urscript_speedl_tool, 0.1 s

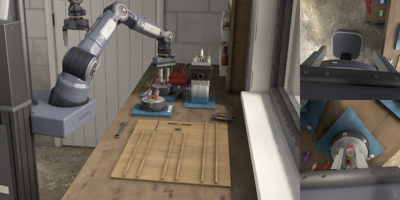R 73 573 2079, 0 100 0, -87 0 -49, 25. L -347 377 1996, 0 100 0, 94 0 -33, 110. Base. Camera 668, 0 31 95, 100 0 0

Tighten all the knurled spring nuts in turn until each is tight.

speedl(in_tool([0.000, 0.000, 0.000, 0.00, 0.00, 0.00]), a=5) # right
rq_move(255) # right
speedl(in_tool([0.000, 0.000, 0.000, 0.00, 0.00, 0.00]), a=5) # left
rq_move(0) # left
set_base([0.000, 0.000, 0.00])
